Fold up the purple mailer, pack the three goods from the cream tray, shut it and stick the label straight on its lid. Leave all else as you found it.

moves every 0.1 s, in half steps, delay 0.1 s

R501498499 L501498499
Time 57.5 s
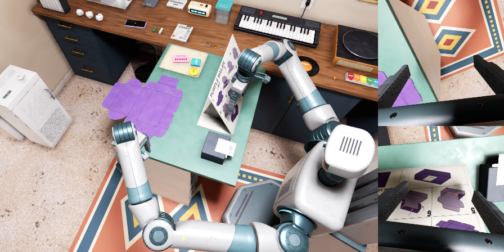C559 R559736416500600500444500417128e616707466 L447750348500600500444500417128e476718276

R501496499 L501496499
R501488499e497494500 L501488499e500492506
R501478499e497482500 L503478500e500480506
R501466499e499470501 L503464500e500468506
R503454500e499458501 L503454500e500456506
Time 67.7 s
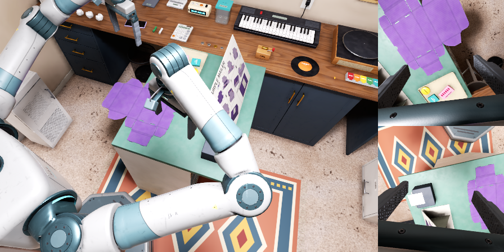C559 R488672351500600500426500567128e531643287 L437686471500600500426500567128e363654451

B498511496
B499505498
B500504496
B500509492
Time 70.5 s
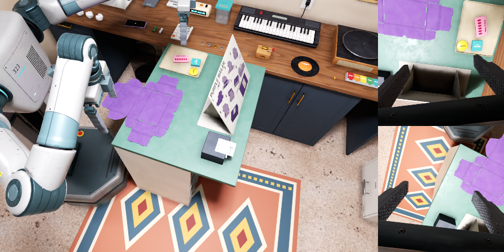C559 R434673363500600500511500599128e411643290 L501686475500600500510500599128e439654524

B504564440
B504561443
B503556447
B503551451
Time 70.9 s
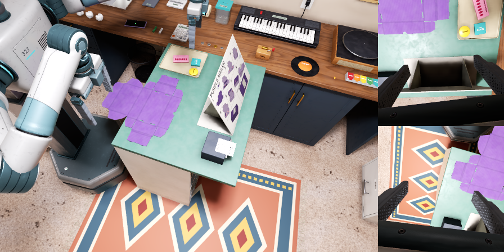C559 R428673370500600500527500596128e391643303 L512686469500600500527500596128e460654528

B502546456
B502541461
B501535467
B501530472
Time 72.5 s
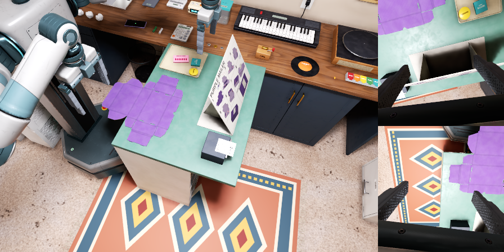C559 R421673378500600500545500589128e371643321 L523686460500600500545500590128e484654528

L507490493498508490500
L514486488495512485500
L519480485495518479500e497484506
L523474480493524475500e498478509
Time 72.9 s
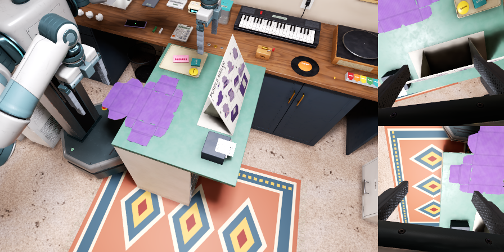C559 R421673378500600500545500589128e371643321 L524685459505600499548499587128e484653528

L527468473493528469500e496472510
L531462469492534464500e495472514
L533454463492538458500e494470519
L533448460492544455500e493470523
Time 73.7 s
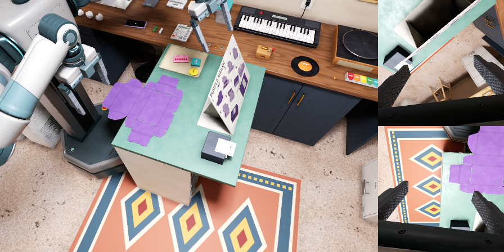C559 R421673378500600500545500589128e371643321 L534672448542589482575477562128e482645535

L526440465498556442500e486478555
L522444469498556442500e485482559
L518448474498558442500e484490566
L513452477500558443500e482496570
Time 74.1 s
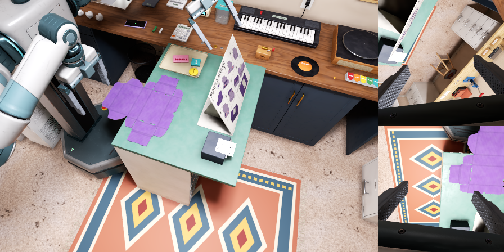C559 R421673378500600500545500589128e371643321 L539663442559573466580454538128e480640542

L506456481500558443500e481502572
L499454486498556442500e479508578
L494452492494552444500e476514581
L490452499489548444500e475522582
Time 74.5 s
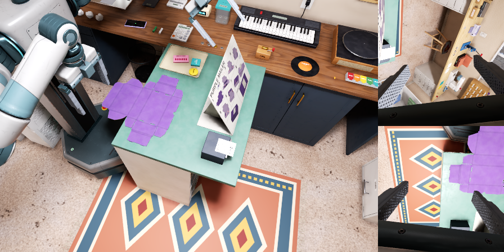C559 R421673378500600500545500589128e371643321 L541656439565554447570430515128e477639554

L491454510485544448500e473530584
L496460523480540450500e471540587
L500466535479536452500e469546585
L503468535482536446500
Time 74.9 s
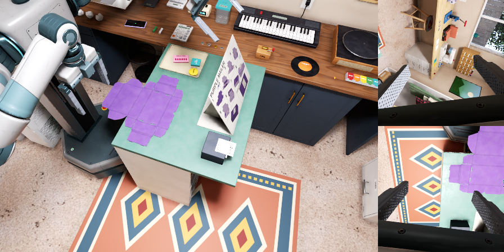C559 R421673378500600500545500589128e371643321 L540650440563531429551414507128e473643567

L497458524489538434500
L486440501498540415500
L465422474507542396500
L439414451512544379500
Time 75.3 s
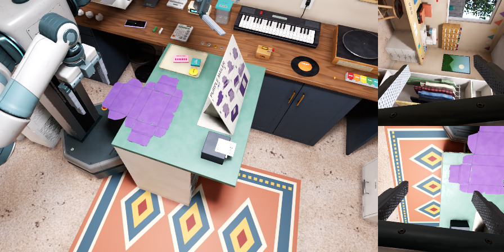C559 R421673378500600500545500589128e371643321 L540643443554506416518402505128e469650577

L416422438519546369500
L397442435521548366500
L388470439524548366500
L383502448526548367500e522510461
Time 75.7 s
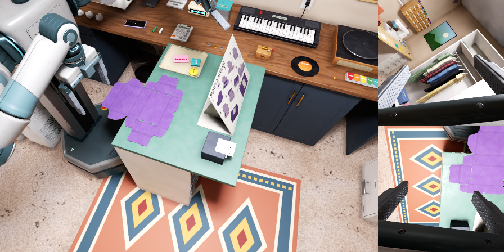C559 R421673378500600500545500589128e371643321 L528632434528486405451413499128e471652575

L384534458527548371500e522516461
L389564468529548375500
L400590480529548381500
L413612492531550388500
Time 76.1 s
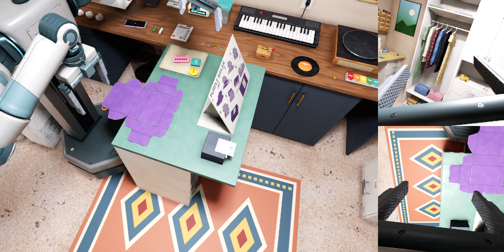C559 R421673378500600500545500589128e371643321 L511637428494492400407464508128e474653569

L427626504533552395500e518514462
L440638516535552405500e518516462
L450646528537552417500
L458650540537552431500
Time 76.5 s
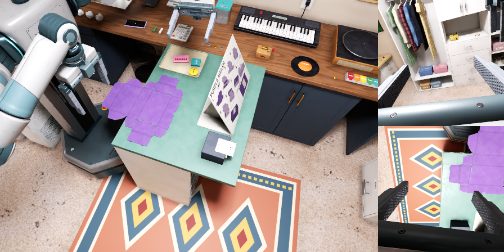C559 R421673378500600500545500589128e371643321 L500656428471519406406515532128e476655565

L464648551541550445500
L466640558542548460500e515512462
L468630563544544469500
L468622568541540478500
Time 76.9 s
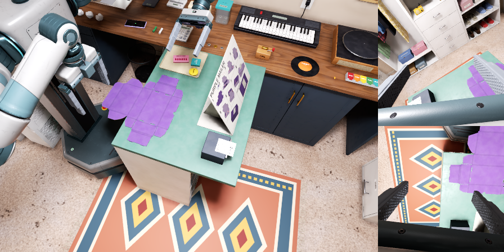C559 R421673378500600500545500589128e371643321 L495679436458547423426531560128e478656560

L471610571542536484500
L474598571539534489500e510508471
L478584569538530491500e511512470
L481572566535528494500
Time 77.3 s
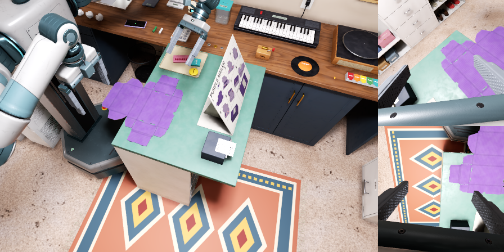C559 R421673378500600500545500589128e371643321 L491696446449565444442522578128e479658557

L485560562531524496500
L489548554527520497500
L491540549524518497500
L492530541520514496500
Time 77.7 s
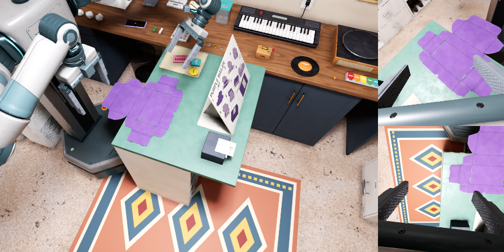C559 R421673378500600500545500589128e371643321 L489706456445574462452510587128e480659554

L493522532515512498500
L496514523
L495508514507504498500
hold
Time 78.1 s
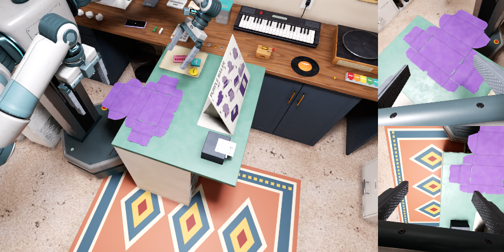C559 R421673378500600500545500589128e371643321 L488709460444578471458503591128e481659552

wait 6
L496496499
hold
hold
hold
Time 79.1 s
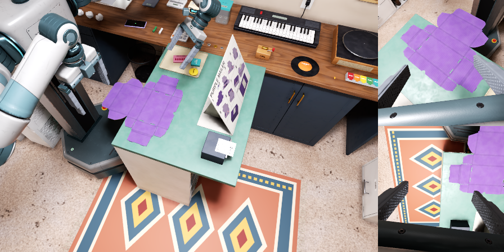C559 R421673378500600500545500589128e371643321 L488710461444578472458502591128e481659552

R489528515513508501460e479516487 L496524496499490510460
R482556526526514501460 L492548490500478521460
R475582537538520502460 L491572486499466528463
R472590543543522503479 L492580482499462531500
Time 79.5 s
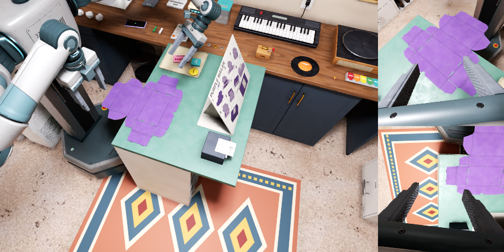C559 R420677380499600507548494587075e369645320 L487714460441575469453500588088e481661553

R471592544545524503500 L492580482499460531500
R473592545545524503500 L493582483500460533500
R473592545544524502500e420590469 L493582483500460533500e495546509
R473592545544524502500 L495582482500460533500e489566512
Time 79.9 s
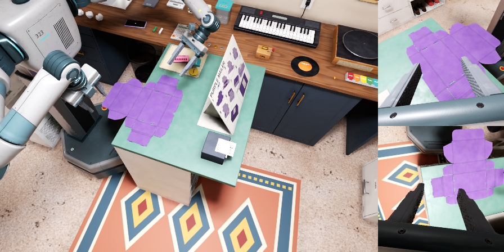C559 R416692387500595530559476577066e360659314 L487726457437564456436490576080e480671556

R472590543544524502500 L495582482499460531500
R472590543545526503500 L495582482499460531500
R475590542545526503500 L496582483499460531500
R475588542545524503500 L498580482499460531500
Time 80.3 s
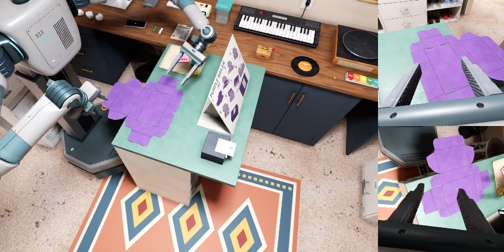C559 R412706394504586551568460561066e346672311 L486739454438553443425478562080e478681558

R477588541544524502500 L499582483499460531500
R477588541544524502500 L499582483500460533500
R477588541544526502500 L499582483500460533500
R475586540544526502500 L499578483499462531500e478564504
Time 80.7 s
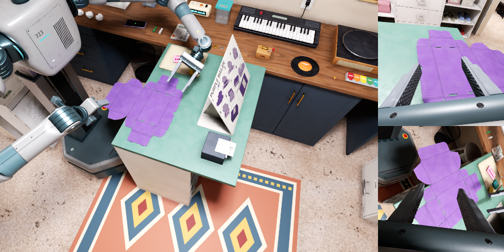C559 R409720400511572569576449541066e332684310 L486752451443543430418464545080e475691561

R477586538544524502500 L499558489498470523500e483544504
R478586537543524503500 Le490526502
R479588535543524503500
R478586537543526503500e440552522
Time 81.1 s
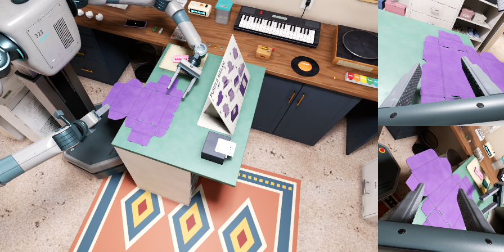C559 R406734406520554582580443518066e318692312 L486761450449536422417454533080e472699562

R478586534543526503500
R476588532543526501500
R473594533539524495500
R468602533536522487500
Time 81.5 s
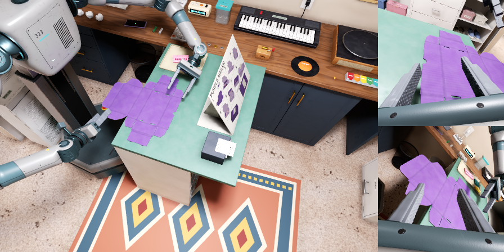C559 R402747411530534589582443494066e309701316 L486761450449536421417454532080e472700562

R465608530530522479500
R460610529525522472500
R460604526520520469500
R462596525515518471500
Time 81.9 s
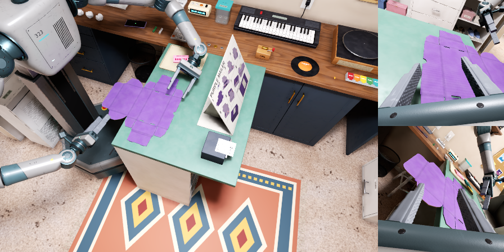C559 R397764416543514589574437475066e299716325 L486761450449536422417454532080e472699562

R464586522514516472500e440596597
R472566516510512480500e449580586
hold
R492518503503504494500
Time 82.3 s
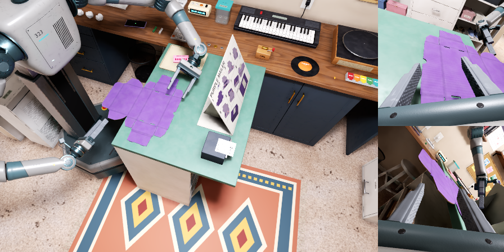C559 R392777419551501586562430465066e289731339 L486761450449536422417454533080e472699562

hold
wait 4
R497498503
R497496503
hold
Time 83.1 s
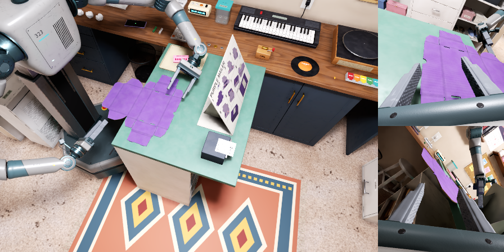C559 R392778419552500586560429463066e286735343 L486761450449536422417454533080e472700562

hold
R497498500
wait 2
R510498536e500528527
R524500572e500556557 L497502500
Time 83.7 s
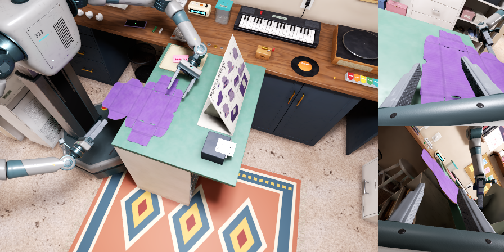C559 R392778420552500586560429463066e286734343 L486761450449536422417454533080e472700562

R534500603e503580586 L497510500
R540500611e505584599 L496522502
R540500611e517576588 L496530502
R538506604e528562571 L497534503
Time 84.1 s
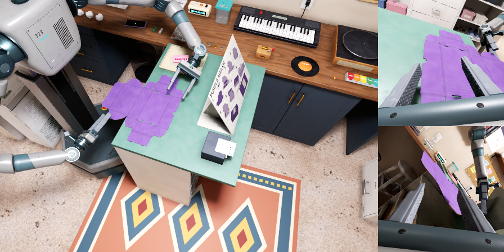C559 R396778432551500586560429464066e286744353 L486762450449536422417454533080e471700562

R528516576e528546550 L494536503
R516530544e522532536 L494534503
R507538519e513522528 L496526502
R503540506 L493514502
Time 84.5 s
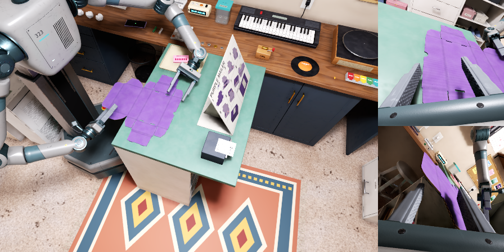C559 R401780445552500586560429463066e290752363 L486768450449536421417454533080e471704560

R501530501 L482504505
R500518500 L467500513
L454498518
L450498520500500497497
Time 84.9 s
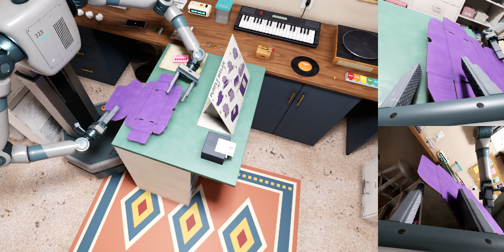C559 R402785446552500586560429463066e291755366 L484770451449536422417454533080e470704561

L463502515495500485500
L478508507489500471500
L493514502485500460500
L497518500482500454500
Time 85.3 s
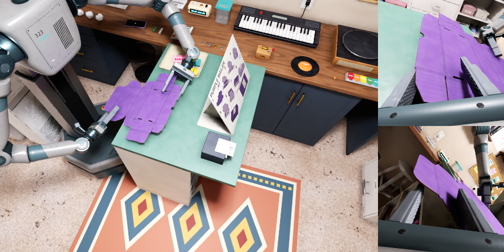C559 R402786446552500586560429463066e291755366 L478771453452537421415460533077e467704567

L500516500481500453500
L499518501482500454497
L497524500485500460500e481514521
R499498501 L497528500490500467500
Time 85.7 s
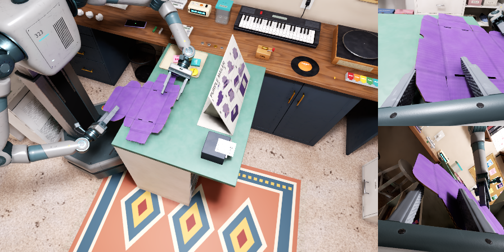C559 R402785446552500586560429463066e291754366 L478773453461539417408484536077e464706572

R497490500 L497526500493500478500
R497480500
R501468499
R511462494
